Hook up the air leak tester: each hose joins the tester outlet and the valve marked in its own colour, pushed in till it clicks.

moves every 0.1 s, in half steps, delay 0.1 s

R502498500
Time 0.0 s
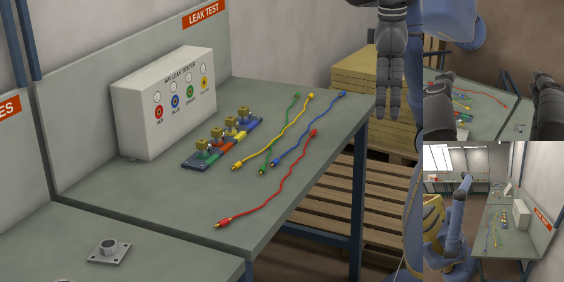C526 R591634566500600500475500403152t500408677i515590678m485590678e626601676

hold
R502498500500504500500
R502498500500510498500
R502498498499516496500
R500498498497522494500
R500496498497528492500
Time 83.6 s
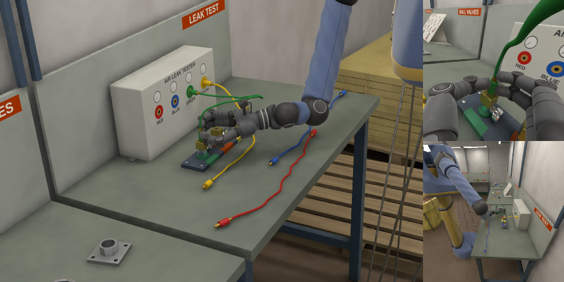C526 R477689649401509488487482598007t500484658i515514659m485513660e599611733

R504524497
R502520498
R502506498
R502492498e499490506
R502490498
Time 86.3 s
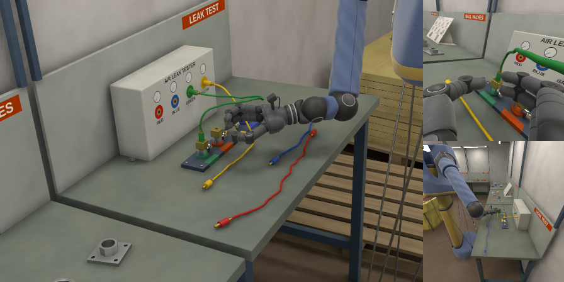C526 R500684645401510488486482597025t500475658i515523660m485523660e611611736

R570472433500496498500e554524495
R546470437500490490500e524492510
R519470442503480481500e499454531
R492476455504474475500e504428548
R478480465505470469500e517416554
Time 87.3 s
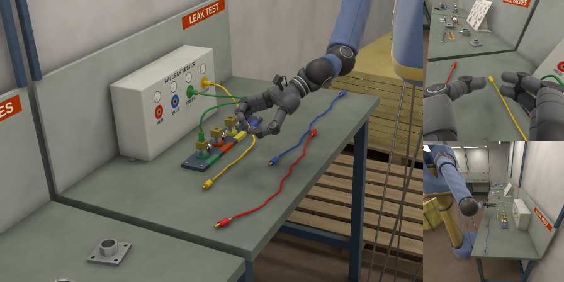C526 R510674621419544460450486586025t500475658i515523660m485523660e621595747

R470482477516470473500
R470486477518470473500
R470488479522470472500
R468492481524468474500
R463506486528464473500e361436471
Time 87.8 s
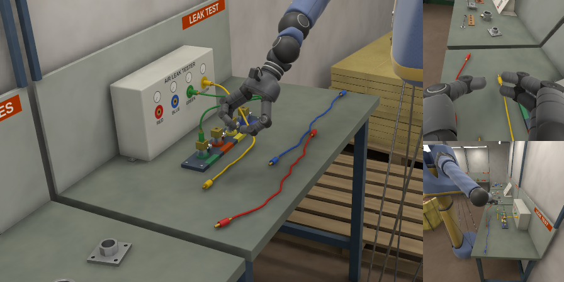C526 R504671614441564450429489570025t500475658i515523660m485523660e601581749

R458520491532462472500e346436455
R455528496536460474500
R457532497538462475500
R459530497541470477500e357474413
R463530496543478478500e364478403
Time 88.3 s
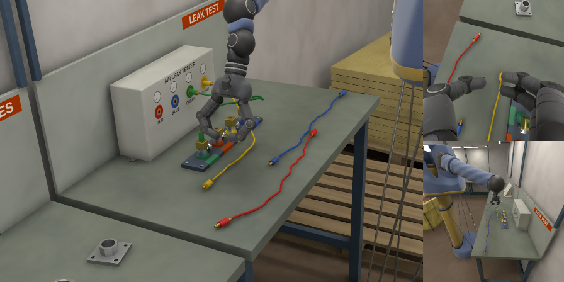C526 R493678612478588459407493536025t500475658i515523660m485523660e563568736

R467532496543486480500e366476391
R467530496544494484500e375476383
R469534495542498487500e388486381
R475542494534500488500e413500393
R483548497525500492500
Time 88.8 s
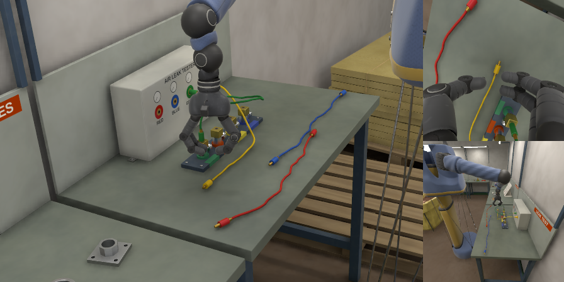C526 R485688612497600491403499523025t500475658i515523660m485523660e531563709

R492540499516500497500
R498528500
R500512500
hold
hold
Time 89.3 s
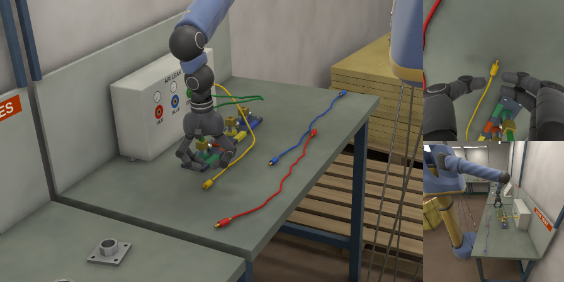C526 R483698612501600503403500523025t500475658i515523660m485523660e524567697

hold
R499512492
R498528488
R497542484498502500500
R497548482e499532482
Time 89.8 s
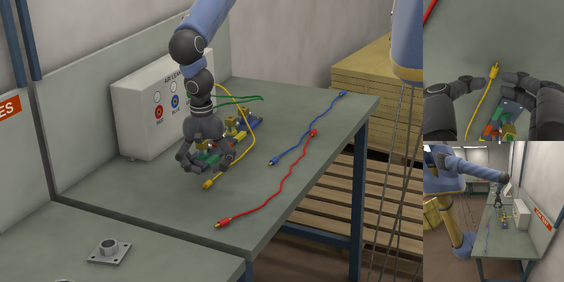C526 R482701611501600503403500523025t500475658i515523660m485523660e523569696

R500546486
R499534492t500505500i500496500m500496500
R501522496t500506500i500495500m500495500
R504512497m500495500
Rt500504500i500495500m500495500
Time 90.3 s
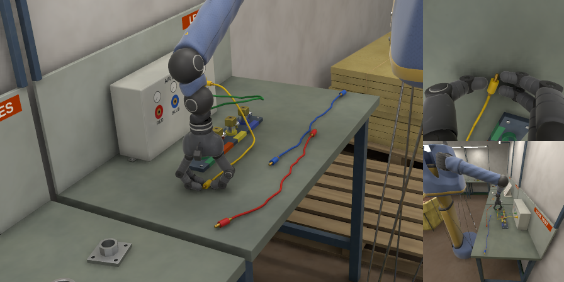C526 R482711608501600502403500524021t500478659i515521660m485521660e523576692

Rm500495500
Rt500503500i500496501m500495500
Rt500498500i500500501m500499500
Rt500503498i500497499m500497498
R502500498t500508495i500494497m500494496
R502500498t500512493i500491495m500491495
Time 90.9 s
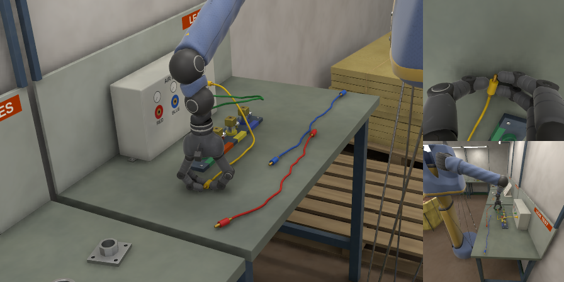C526 R482712608500600502403500524012t500481658i515517660m485515660e523576692

Rt500510494i500492496
Rt500511495i500491497m500490496
hold
hold
R502492500
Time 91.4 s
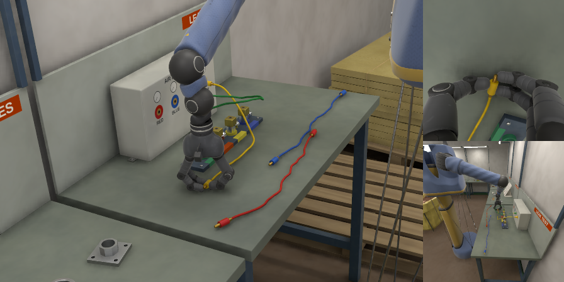C526 R482712608500600502403500524009t500483657i515515659m485514659e523577692

R506484499500498500500
R518464501500490500500
R537446504500480500500e505462528
R558432508500470500500e509448539
R575424512500460498500e511444543
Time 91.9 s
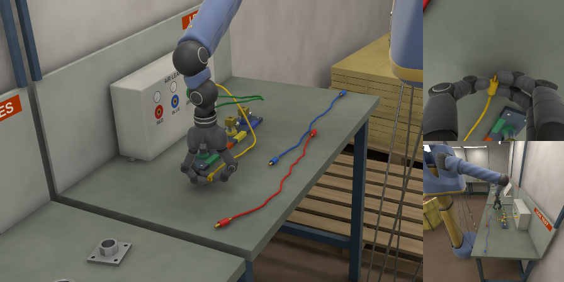C526 R486705609500600502401500517009t500483658i515515659m485514660e524572696

R586428518500454498500e521450549
R593438525500454498500e527456550
R601450534502454498500e534462555
R606462539502452498500e540472556
R606468541500452498500e547474559
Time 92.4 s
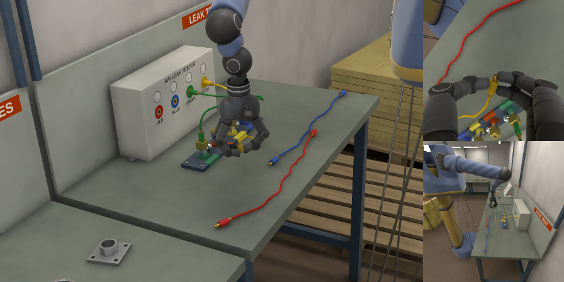C526 R509688615499600502403499476009t500483658i515515659m485514660e530558709

R609472542499454496500
R606472549502454498500
R599476556502454498500
R590484566502454498500e582484575
R584490579500452498500e603480582
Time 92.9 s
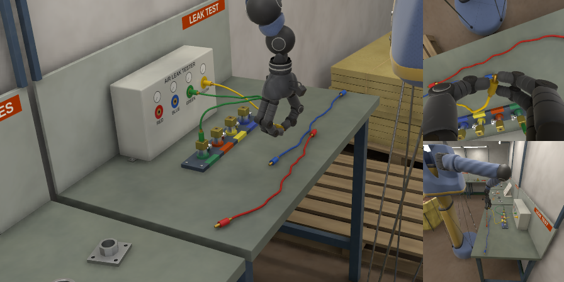C526 R538681629498600501423499436009t500483658i515515659m485514660e545553726

R578492586500454498500
R574494587500456498500
R569494584502456500500
R564494578502458500500e639482568
R558496579502460500500e646478560
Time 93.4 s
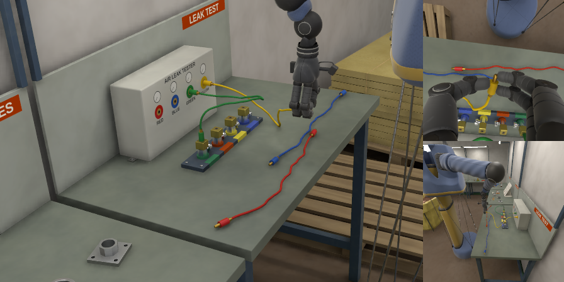C526 R559679652498600500457500410009t500483658i515515659m485514660e577549748

R549498583502462498500e653480553
R543500586502460498500e660480546
R534502594500458500500e662476533
R529506601500458500500
R526506607502456500500
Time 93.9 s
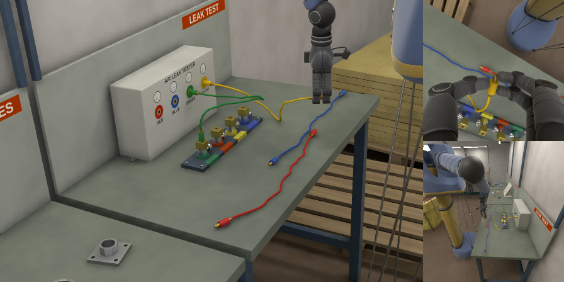C526 R571679673499600500490500401009t500483658i515515659m485514660e617543760

R525504613502454500500
R525504613500454500500
R525506613500454500500
R521510610502452502500
R514516607502452502500
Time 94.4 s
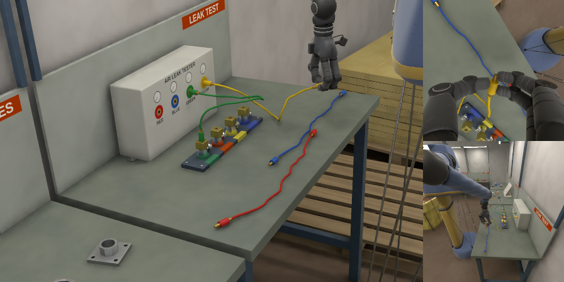C526 R579682707499600499536499407009t500483658i515515659m485514660e655540761

R506522607502452500500
R499530604502454500500
R493536603502454500500
R492536599500454500500
R491536591500456502500
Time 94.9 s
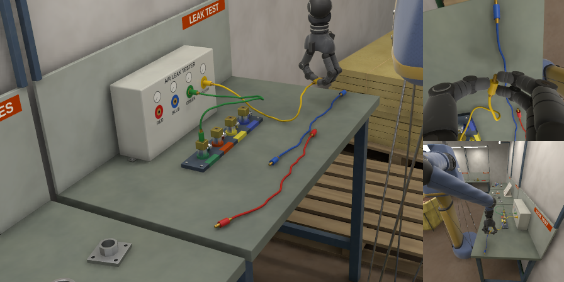C526 R580690737500600498572499431009t500483658i515515659m485514660e665540759

R495538576502462502500
R499542551502476502500
R500544526502486502500
R501544508
R500542498
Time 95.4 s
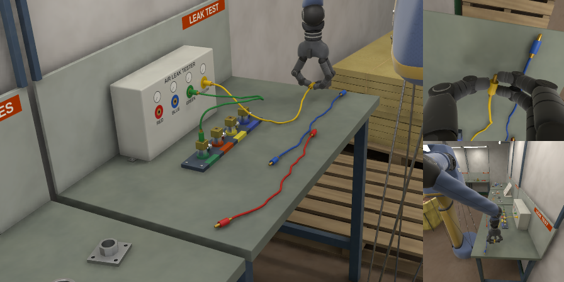C526 R578700754500600498589499454009t500483658i515515659m485514660e659542760

R501534496
R501524496
R502514498i500492495m500489494
R502508498500500500500
hold
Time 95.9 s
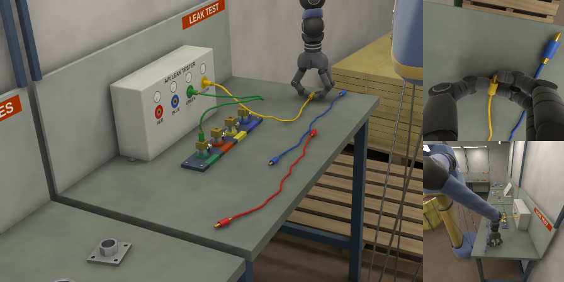C526 R578711755499600499590500455009t500483658i515515659m485514660e653545761

hold
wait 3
R502494498
hold
hold
hold
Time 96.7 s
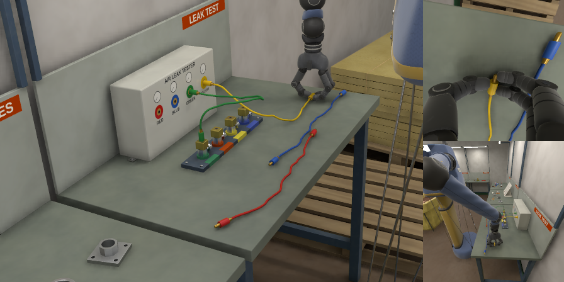C526 R578711755500600498590500456009t500483658i515515659m485514660e653545761

Rt500505497i500496498m500494497
Rt500499500i500499500m500499500
Rt500498500i500501500m500501500
Rt500498500i500503500m500503500
Rt500497500i500504500m500504500
Rt500494500i500506500m500507499
hold
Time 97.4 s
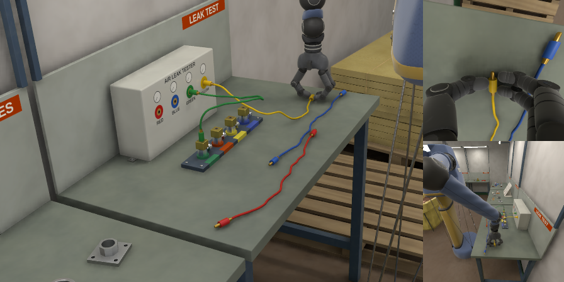C526 R578711755500600498590500456016t500479658i515518659m485518660e653545761

Ri500504501m500504500
Rt500499500
hold
hold
hold
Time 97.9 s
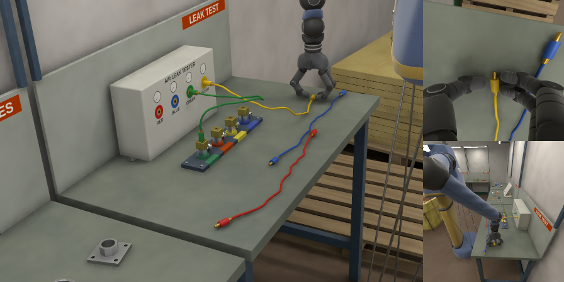C526 R578711755500600498590500455025t500475658i515522660m485523660e653545761

hold
hold
R502490498
R502480498
R501464492
R499446484
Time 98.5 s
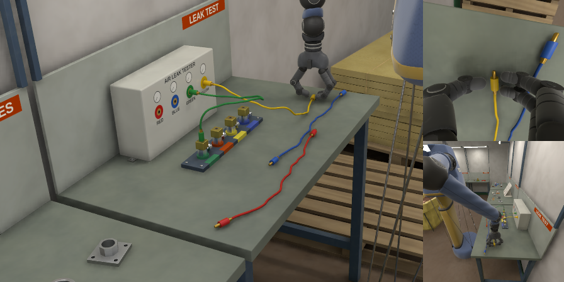C526 R578709755500600498590500456025t500475658i515522660m485523660e655544761

R501428467500502500500
R501416447500504500500
R498410427500504500500
R495410414498504498500
R491424400498506498500
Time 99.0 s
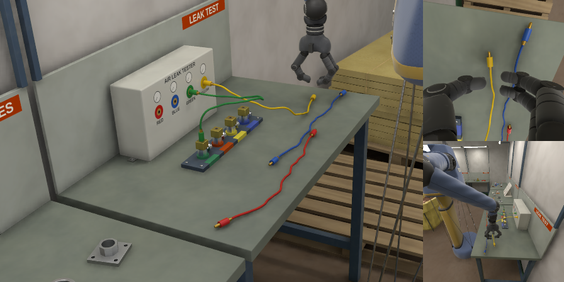C526 R578690744499600499589501454025t500475658i515522660m485523660e666540759

R484446393
R478462382498504500500
R475472374498506498500
R472478373e417506514
R472480373498504500500e404504508
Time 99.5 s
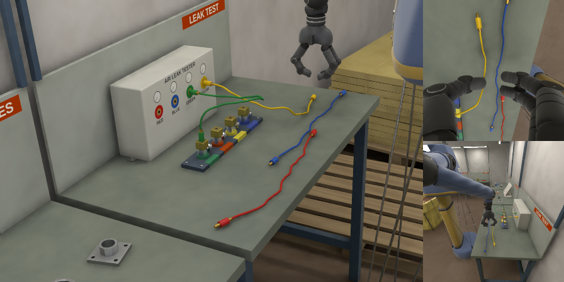C526 R573677715499600498586500449025t500475658i515522660m485523660e659540760

R471478375498504500500
R473480375498504500500
R469484375498504500500e371514494
R463488380498506500500e362514487
R455490390e358516475
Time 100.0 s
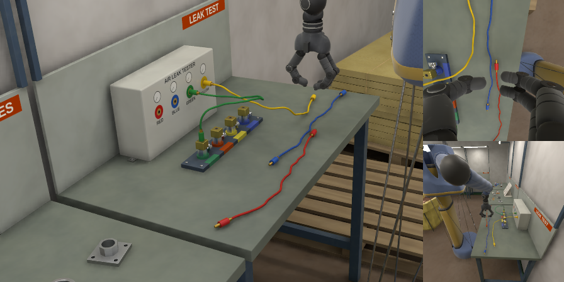C526 R566672685498600498584501446025t500475658i515522660m485523660e626543761

R450494395498504498500e359518467
R448496399498504500500e365516460
R446498400498504500500e368518449
R444496396498504500500e368518441
R441496394500504500500e369516435
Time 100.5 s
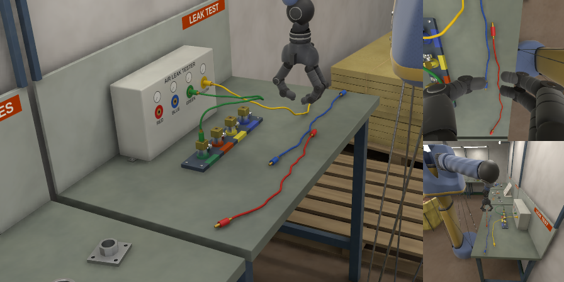C526 R551671654498600497582500442025t500475658i515522660m485523660e584548751

R441498392500504502500e374516426
R441498392498504502500e387514422
R440498388498504500500e390512413
R437502391498506500500
R435508389
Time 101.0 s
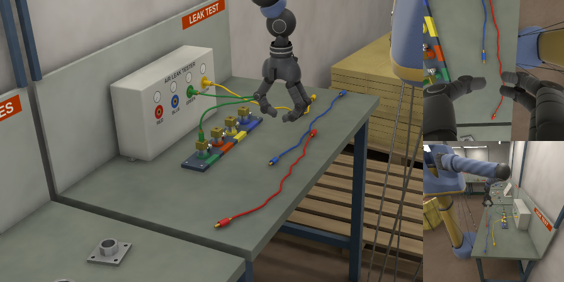C526 R534671625498600497579500439025t500475658i515522660m485523660e547551728

R431516394500504502500
R430524398500506502500e428526409
R428528399498506502500e438526411
R428528401498504502500e447528414
R428528401498504502500e450526409
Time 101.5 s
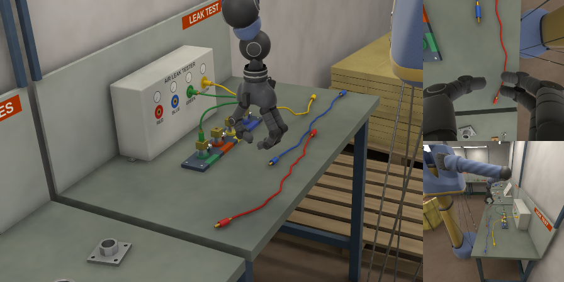C526 R515677597498600497576500435025t500475658i515522660m485523660e523558700

R428530401498504502500
R434536408498504502500
R443542416499504504500
R457548424499504504500
R469554436498504502500
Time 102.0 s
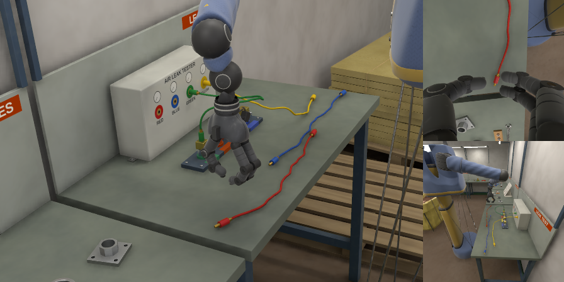C526 R496687571497600496574499432025t500475658i515522660m485523660e511567675

R480546453500504502500
R487532470
R494514487
R499504496498500502500
Re501496504
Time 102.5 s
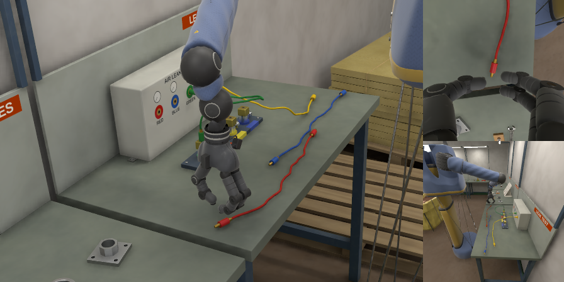C526 R490697560497600496572500430025t500475658i515522660m485523660e509575662

hold
hold
hold
hold
R502498498
R502500498
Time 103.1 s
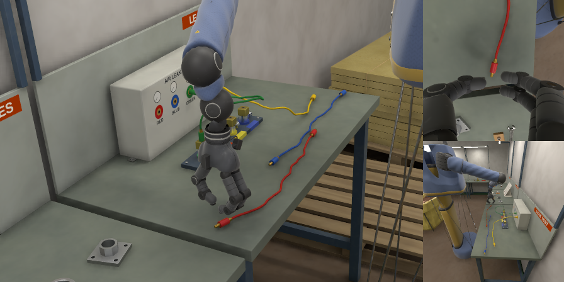C526 R490697560496600496572500430025t500475658i515522660m485523660e509574663

hold
hold
hold
R507512503
R512528508500502500500
R516542513
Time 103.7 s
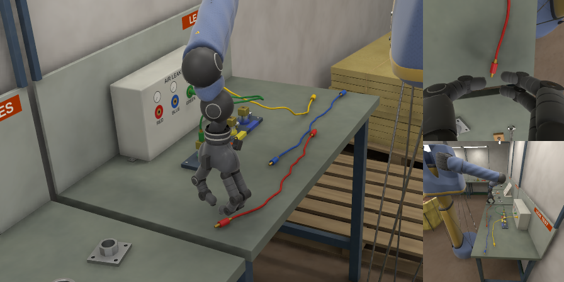C526 R490698560496600496572500430025t500475658i515522660m485523660e509575663

R516550513500502502500
R512546510
R509536505t500505500i500496500m500496500
R504522499t500506500i500495500m500495500
R502512498i500495500m500495500
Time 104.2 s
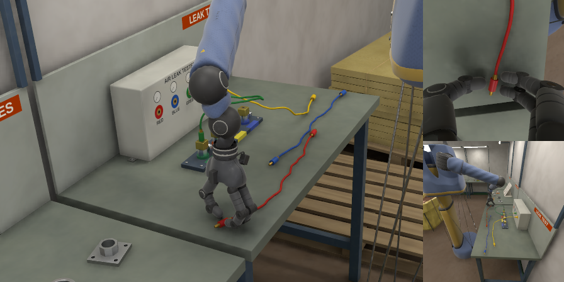C526 R494710564496600496571500429024t500476658i515522660m485522660e513583665

Rt500503500i500495500m500495500
Rt500502501i500496501m500495500
Rt500503501i500496501m500495500
Rt500499500i500496501m500499500
Rt500501499i500499500m500498499
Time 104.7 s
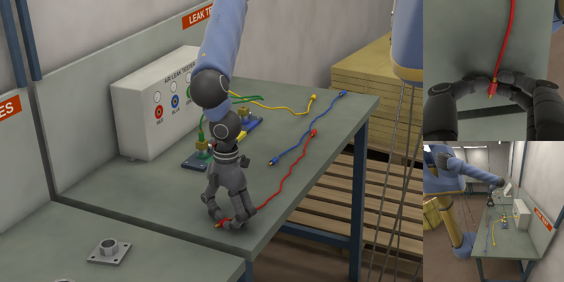C526 R494712563496600496571500429011t500482659i515516660m485515660e513584665

Rt500506496i500495498m500494497
Rt500512494i500492496m500490495
R502500498t500512494i500491496m500489495
Ri500491496
Rt500511494
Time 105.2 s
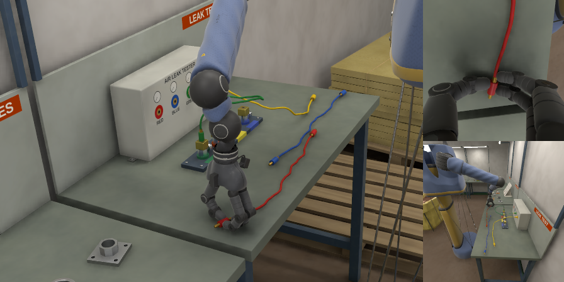C526 R494712563496600496571500429008t500483658i515514659m485514660e513584665

R502498500i500491496
R502492500
R500482500
R499458506500506500500e494474511
R496434515500514500500e493462521
R492410524500522500500e494446534
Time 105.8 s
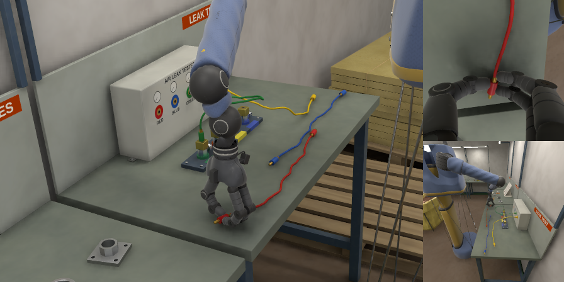C526 R494708564495600496569500428008t500483658i515514659m485514660e513581666

R489396530500528500500e497442541
R488386535502530500500e497436541
R488384537502530500500e498434539
R486388537502532500500e500432538
R487394541502532498500e503426540
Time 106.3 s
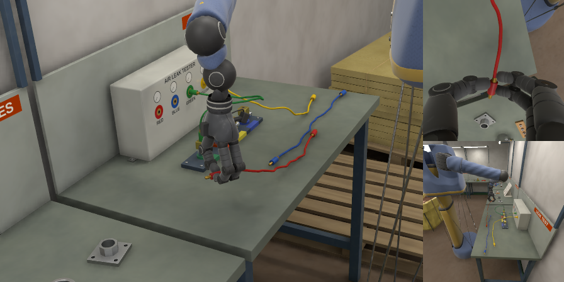C526 R491683572494600497552500415008t500483658i515514659m485514660e512565677

R483412558502532498500e503398540
R478436575502532500500e505366542
R475462593502532500500e517372554
R474480608500532500500e536422569
R471490615500532500500e551474585
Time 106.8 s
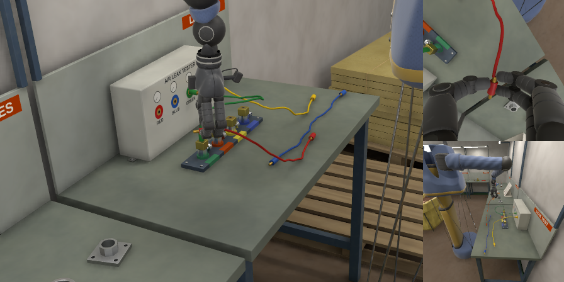C526 R486660592492600500521501402008t500483658i515514659m485514660e514536689

R473492616500530500500e555494584
R473492614502530500500e554492576
R473492614502532500500e555494572
R472492612502532500500e554496566
R474492612502530500500e553496560
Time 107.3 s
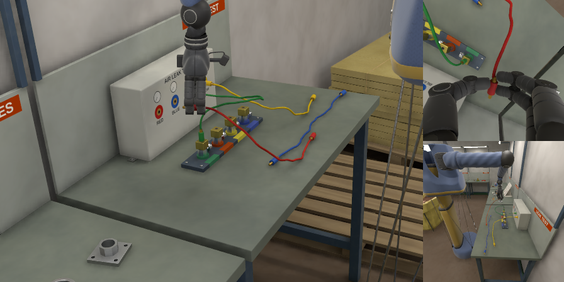C526 R478658624493600501491501400008t500483658i515514659m485514660e528530710

R472492608502530502500e550494554
R473502602502528502500
R473518580502520500500
R475536553502512500500
R475550531502506502500
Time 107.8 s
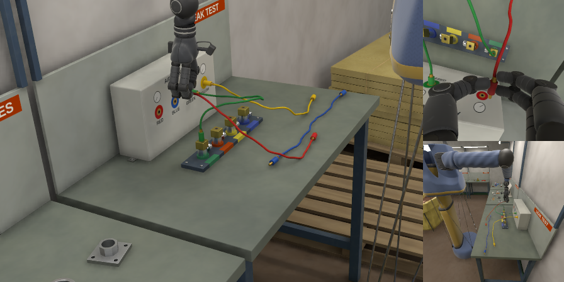C526 R470659652494600504466501406008t500483658i515514659m485514660e540531723

R476562516e497556496
R478564512
R480560512
R485540507500500502500
R494528503
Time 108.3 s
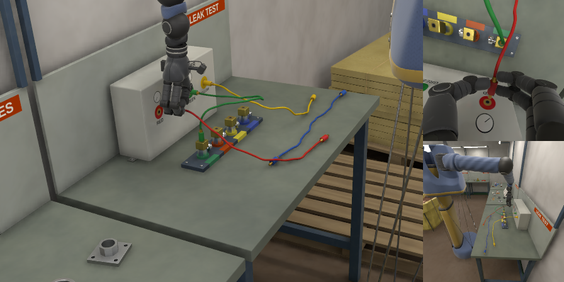C526 R463675659494600504464502407008t500483658i515514659m485514660e539543722

R496510499
R500502498
hold
hold
hold
hold
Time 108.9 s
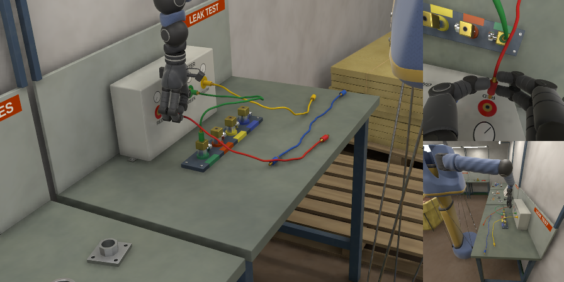C526 R462680660493600504464502407008t500483658i515514659m485514660e539545721

R501496496
hold
R501496496
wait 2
R492496503
R483494509500502498500
R480494512498502498500
R479494510
